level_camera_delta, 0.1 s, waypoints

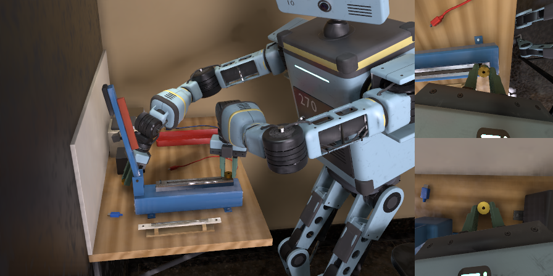R -285 777 1288, -40 90 -16, -38 0 93, 26. L 59 706 1205, 0 100 0, 98 1 -21, 24. Base. Camera 811, 0 44 90, 100 1 0

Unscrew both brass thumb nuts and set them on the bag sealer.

R533466510500499499475 L500500500501420500476 B499500500
